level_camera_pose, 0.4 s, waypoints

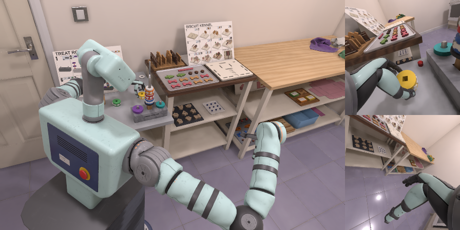R 396 675 600, 0 100 0, 53 0 85, 81, tips 13 -10 103, 18 89 104, 3 90 105. L -131 879 1199, 28 91 -31, -76 1 -66, 32, tips 13 -8 104, 13 -68 105, 5 -37 55. Base. Camera 942, 5 65 75, 100 -8 0
R599669400500600500553500585081t500500500i500500500m500500500 L467720550528591469424501434032t500500500i500500500m500500500 B500500500

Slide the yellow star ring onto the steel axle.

L468699545529590469426501433016t500490499i500510499m500500499
